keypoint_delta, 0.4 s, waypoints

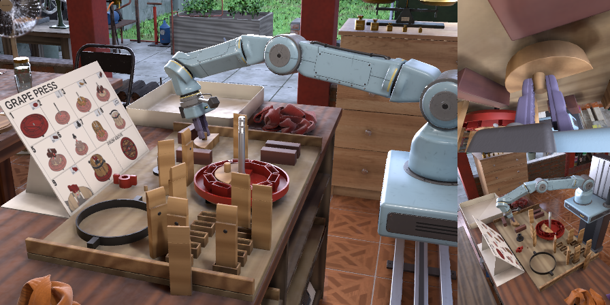R -78 560 1529, 29 94 -18, 54 0 84, 15. Base. Camera 621, 0 37 93, 100 0 0

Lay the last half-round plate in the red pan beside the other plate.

R513368448527501538497501520
